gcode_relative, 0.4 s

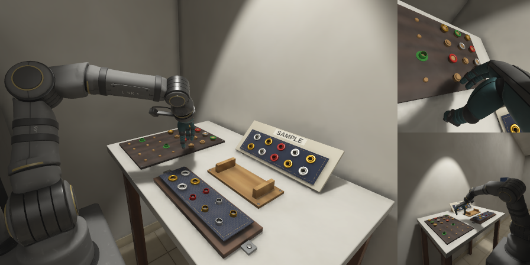R 464 111 54, 0 -1 -100, 77 64 -1, 53, tips 13 7 104, 17 72 105, 3 72 105. Base. Camera 106 -458 359, 54 75 -38, 81 -58 0

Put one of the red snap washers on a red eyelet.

G91 G1 X32.9 Y69.6 Z-6.9 A0.1 B0.3 C0.0 S53.2
